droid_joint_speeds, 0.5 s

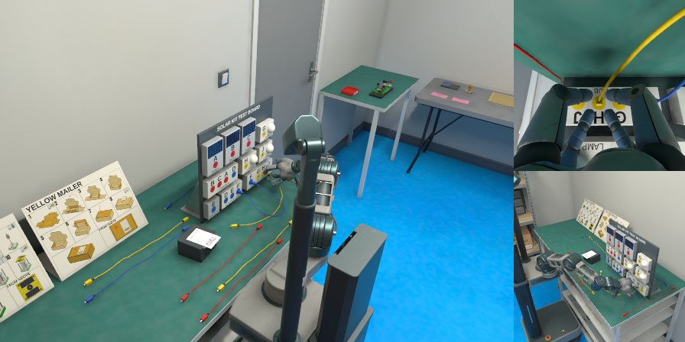R joints 94 -29 63 59 -53 17 -75, 525 -576 81, 83 2 -56, 38 72 59, 34, tips 0 -29 158, 29 0 158, 0 25 158, -25 0 158. Torso joints 585. Base. Camera -444 914 1214, 49 -69 -53, -80 -60 4

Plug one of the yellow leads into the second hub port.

[0.00, -0.01, 0.00, 0.01, 0.00, 0.00, 0.00, 0.93, 0.000, 0.029, 0.000, -0.019, 0.000, 0.002, 0.000, -0.018, 0.000, 0.017, 0.000, -0.001, 0.000, 0.000, 0.000, 0.000]
